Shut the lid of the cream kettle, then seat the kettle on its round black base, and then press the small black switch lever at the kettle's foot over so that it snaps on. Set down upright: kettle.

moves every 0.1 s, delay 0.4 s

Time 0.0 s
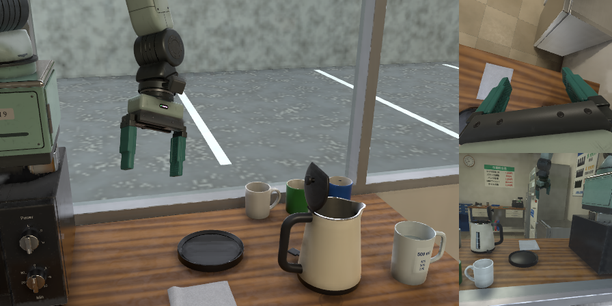C521 R461584446498585447426463443094e436458487

hold
R503501500500499500500
R514504502501496498500
R533508505502492495500
R553512509504487492500e514514508
R571515516506481490500e519520512
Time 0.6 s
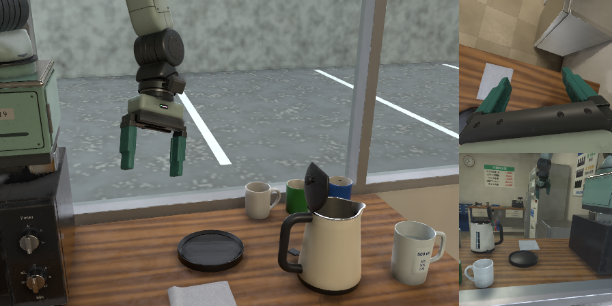C521 R462584446498585447426463443094e436458487

R582518526507475490500e522525515
R587519536507471491500e524530517
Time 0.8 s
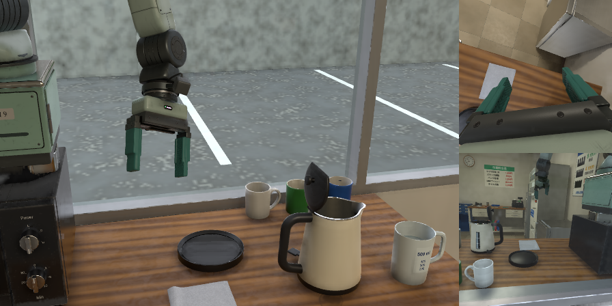C521 R468586447504586449429466439094e438460488

R584519546508469492500e524533520
R578519556508467495500
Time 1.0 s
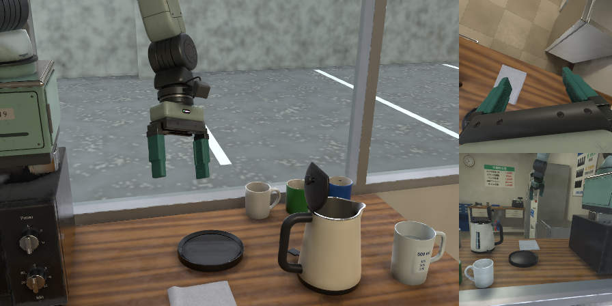C521 R482589449516587454435474428094e442464490

R564519559506467499500
R551520559505468501500e516534517
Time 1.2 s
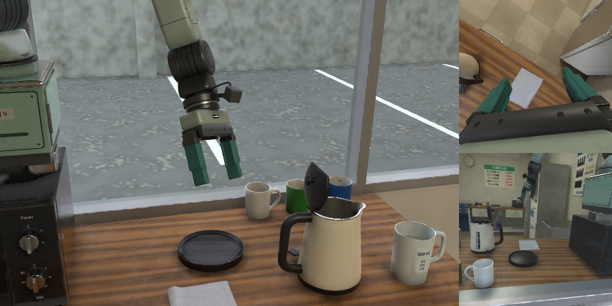C521 R500593456530588463450481416094e447470494

R536519554503472503500e512530514
R523516545501477504500e509525512
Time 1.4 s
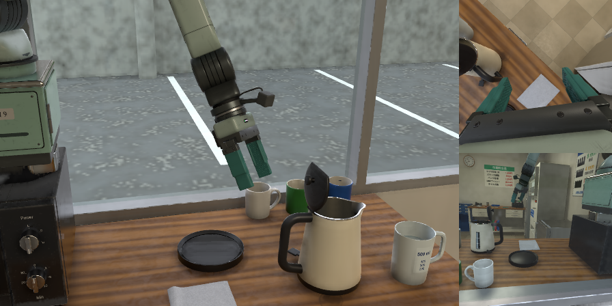C521 R517597468541588476470488405094e452477500

R514513535501481504500
R508508522500488503500
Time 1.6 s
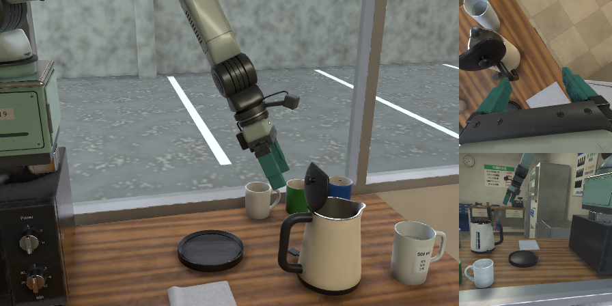C521 R528602480544589490494492401094e456485505

R504504511500494501500
hold
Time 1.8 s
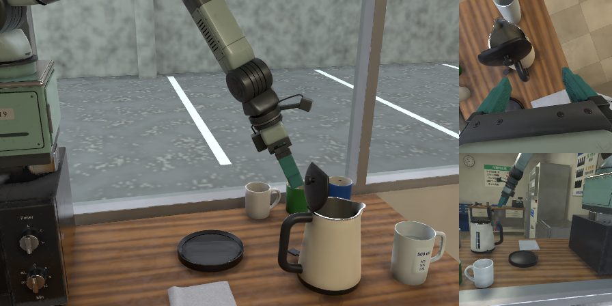C521 R533605490542591498512493401094e458491508

hold
R500499500
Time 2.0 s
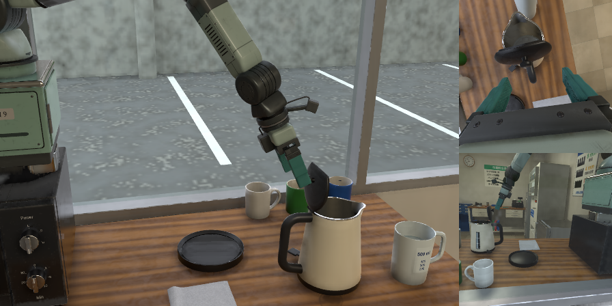C521 R535607495539592502521493403094e459494510

hold
R505502501500500500460
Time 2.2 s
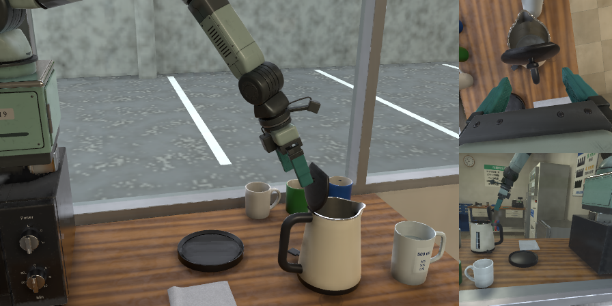C521 R535608496539592503523493403094e459494510

R513506504500500500460
R521509507500500499460
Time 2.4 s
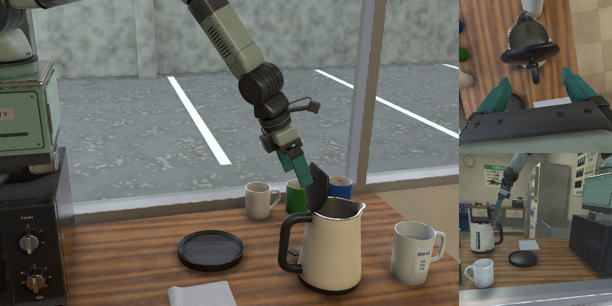C521 R535608496539592503523493403094e459494510

R528512509501500496500
R531517510503500491500
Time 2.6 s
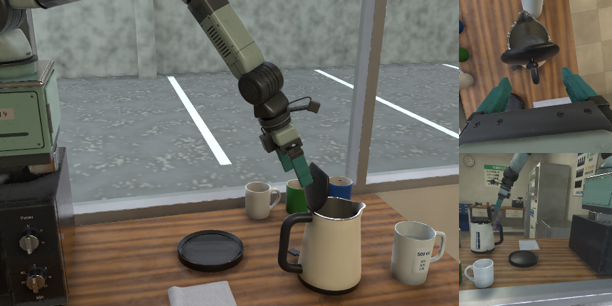C521 R536608496539592503523493403090e459495510

R531523508503500487500
R525526506504500486500
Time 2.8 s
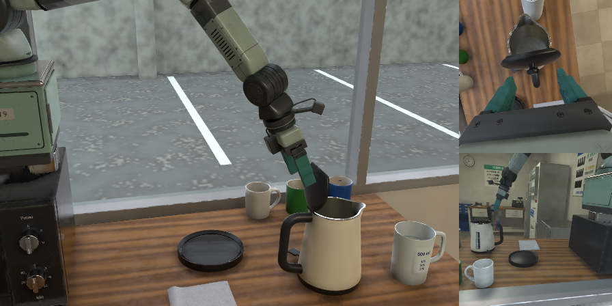C521 R540610498540592503523493403061e460500513

R515526504504500486500
R507520501503500487500
